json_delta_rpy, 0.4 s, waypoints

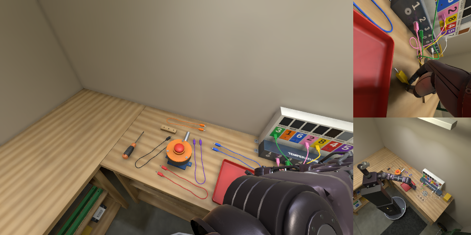R 20 -513 14, -41 9 -91, -22 -98 0, 0, tips 12 32 104, 14 46 104, 6 37 57, -8 35 51, -18 34 45. Base. Head -37 46. Camera 128 -37 727, 55 -42 -72, -60 -80 1

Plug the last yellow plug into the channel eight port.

{"arm": {"position": {"x": 0.1, "y": -0.1, "z": 0.0}, "grip": 0.16, "thumb": {"thumb_x": 0.0, "thumb_y": -11.0, "thumb_z": 1.0}, "index": {"index_x": -1.0, "index_y": 11.0, "index_z": 1.0}, "middle": {"middle_x": 0.0, "middle_y": 0.0, "middle_z": 5.0}, "ring": {"ring_x": 0.0, "ring_y": -1.8, "ring_z": 4.0}, "little": {"little_x": -0.3, "little_y": -1.9, "little_z": 4.7}}, "base": {"forward": -0.3, "left": -0.4, "turn_left": 0.0}}
